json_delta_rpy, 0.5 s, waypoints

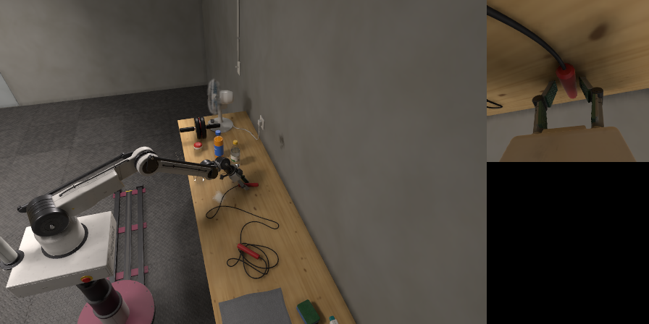R 338 -950 876, -14 -59 -80, 97 -22 0, 47. Base. Camera -886 -572 2241, 71 -20 -67, -26 -96 1

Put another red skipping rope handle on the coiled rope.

{"arm": {"position": {"x": 0.7, "y": -0.1, "z": 0.9}, "grip": 0.00}}
